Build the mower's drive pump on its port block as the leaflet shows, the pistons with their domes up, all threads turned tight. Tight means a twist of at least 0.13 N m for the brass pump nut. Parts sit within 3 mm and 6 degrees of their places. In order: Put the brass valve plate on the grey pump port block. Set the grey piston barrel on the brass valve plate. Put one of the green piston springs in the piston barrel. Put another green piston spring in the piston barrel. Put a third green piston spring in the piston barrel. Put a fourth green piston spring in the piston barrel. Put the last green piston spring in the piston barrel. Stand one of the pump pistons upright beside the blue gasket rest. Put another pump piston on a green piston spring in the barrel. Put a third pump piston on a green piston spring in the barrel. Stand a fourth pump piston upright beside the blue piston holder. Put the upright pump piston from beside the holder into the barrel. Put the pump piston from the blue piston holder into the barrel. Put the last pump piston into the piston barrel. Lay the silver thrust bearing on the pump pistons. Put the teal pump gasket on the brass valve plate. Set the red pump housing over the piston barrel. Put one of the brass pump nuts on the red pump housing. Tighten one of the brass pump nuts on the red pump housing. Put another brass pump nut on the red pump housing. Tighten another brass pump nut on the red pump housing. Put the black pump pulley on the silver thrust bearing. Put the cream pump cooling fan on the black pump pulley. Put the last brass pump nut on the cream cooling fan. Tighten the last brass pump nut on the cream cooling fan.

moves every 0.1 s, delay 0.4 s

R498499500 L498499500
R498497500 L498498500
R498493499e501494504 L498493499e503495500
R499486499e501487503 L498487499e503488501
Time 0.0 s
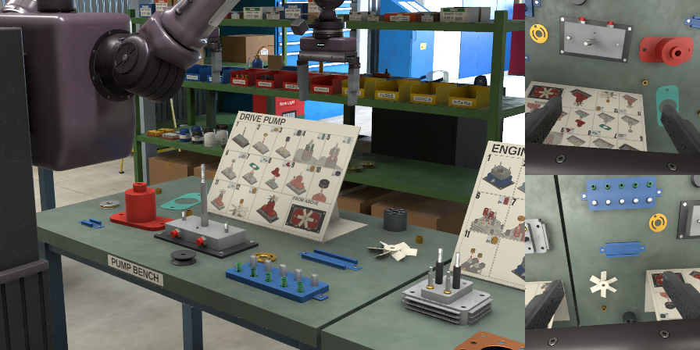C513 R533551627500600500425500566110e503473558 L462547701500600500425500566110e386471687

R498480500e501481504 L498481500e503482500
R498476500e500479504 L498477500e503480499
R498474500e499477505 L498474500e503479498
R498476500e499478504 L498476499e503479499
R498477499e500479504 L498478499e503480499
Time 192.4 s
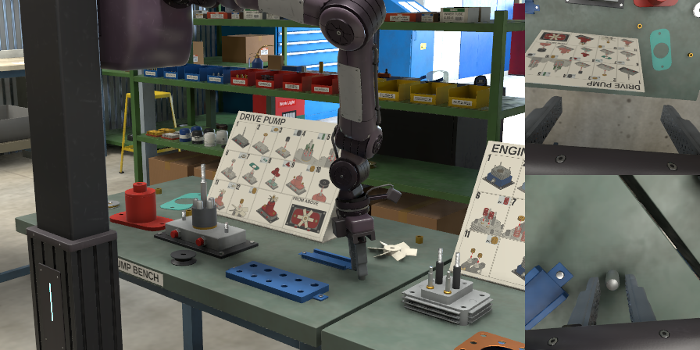C513 R550638615512599502518499402022e537506571 L491507740500600500428500569110e415432731

hold
R499494500
R498487500500501500500
R494479505501503500500
R487474511500507500500
R477475520500512500500
R469479528500516500500
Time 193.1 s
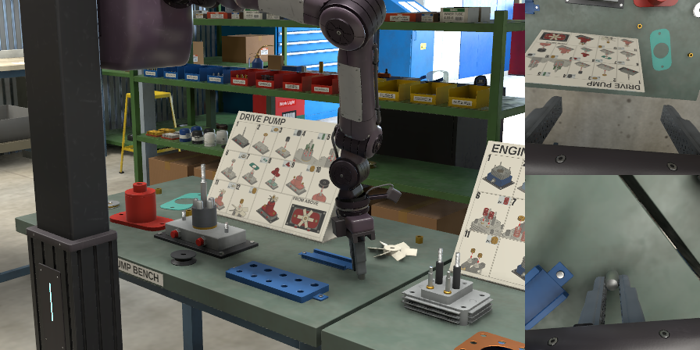C513 R550636615512599502518499402014e537504570 L491507740500600500428500569110e415432731

R465482533499518500500
R464484535499519500500
R465485536500519500500e510517531
R465486536500520500500
R465487537500520500500
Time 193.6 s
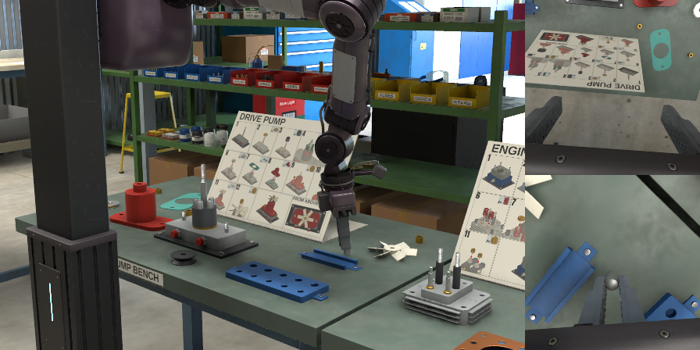C513 R539624625512599500497500400014e537504571 L491507740500600500428500569110e415432731

R463488537500520500500
R463488537499520500500
R464488537499520500500e501515558
R463489537500520500500e501503565
R463490537500520500500e497496567
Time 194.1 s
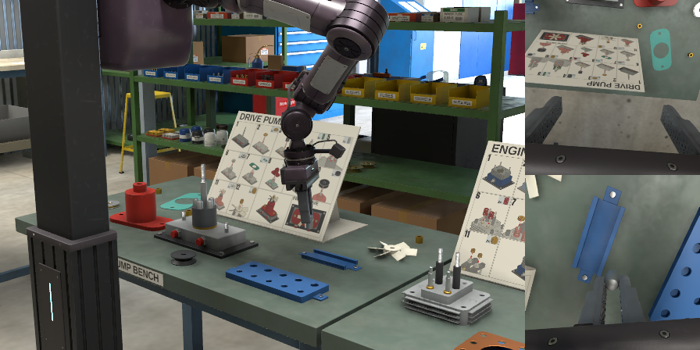C513 R521617646511599496462500408014e541515590 L491507740500600500428500569110e415432731

R462491536499520500500e492493566
R462491535500520500500e487489564
R459492533500520500500e482486561
R458493531500520500500e477485557
R456495528500520500500e473484553
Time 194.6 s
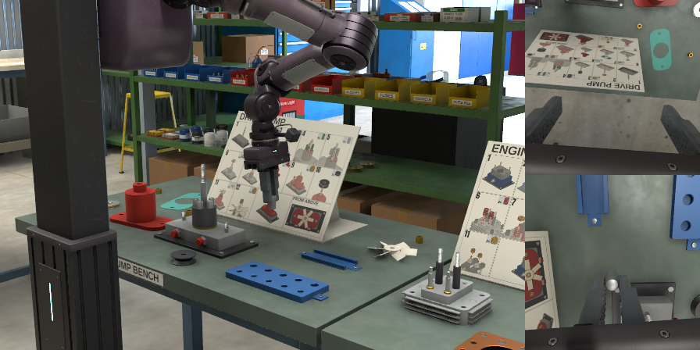C513 R501611667508599492431500428014e540518624 L491507741500600500428500569110e415432731

R454497523500519500500e470486547
R454499514501518500500e470485540
R456502505501517500500e473488531
R468503498500513501500e481496518
R480502495500509501500
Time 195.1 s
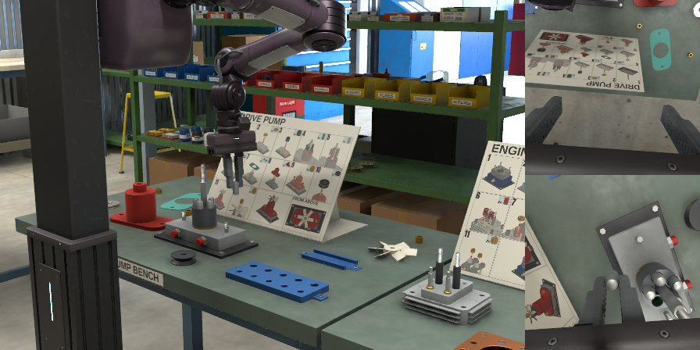C513 R479608684505599488409500459014e527510655 L491507741500600500428500569110e415432731

R491501495
hold
hold
hold
hold
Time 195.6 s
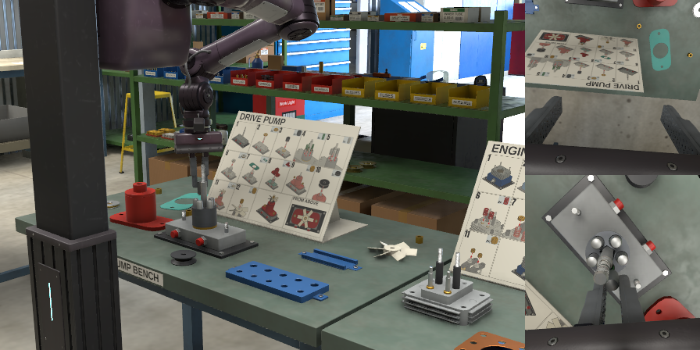C513 R461609686502599488402500482014e518508664 L491507741500600500428500569110e415432731

hold
R500499498
hold
R501500498
hold
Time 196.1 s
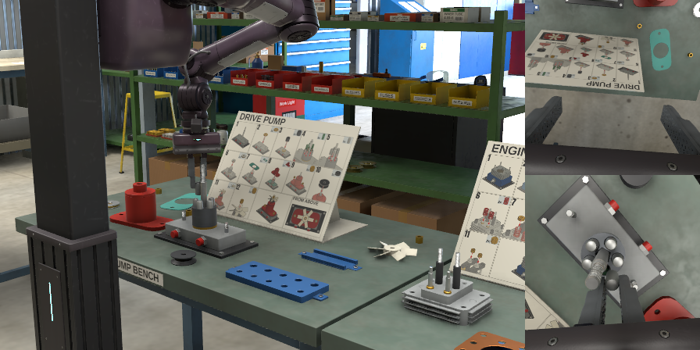C513 R462610686502599488402499482014e518508664 L491507741500600500428500569110e415432731

hold
hold
R501500499
R503501500
R505504500500500499500
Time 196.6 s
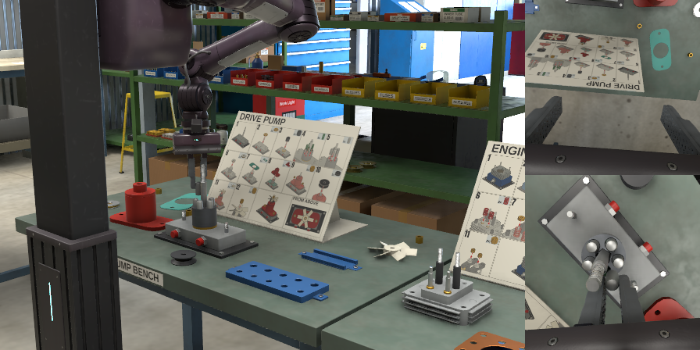C513 R462610686502599488402499482014e519508664 L491507741500600500428500569110e415432731

R505507499
R504509499
R502510499
R501509499
R500507499
R499506499
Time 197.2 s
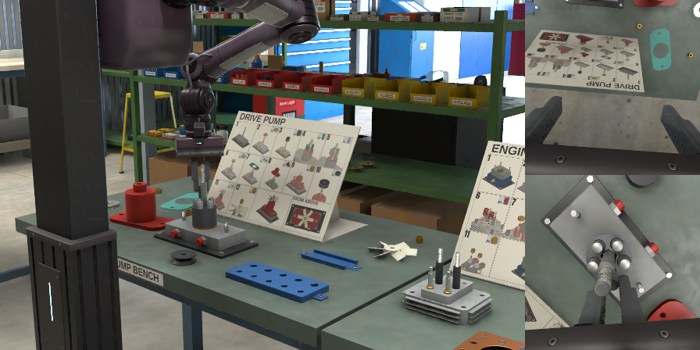C513 R464613686502599488402500482014e519509663 L491507741500600500428500569110e415432731

R499506499
R500505499
R500504499
hold
hold
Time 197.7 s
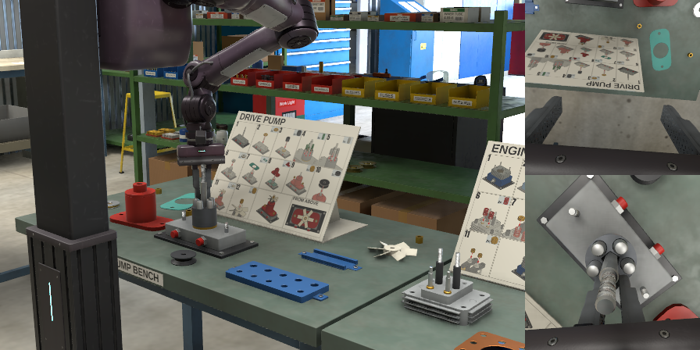C513 R464617686503599488402500482014e518512663 L491507741500600500428500569110e415432731

hold
R500499499500500500510 L494505499500501500466
R500499499500500500506 L488512500499501501500
L479523502498502502500
L470533503498504502500
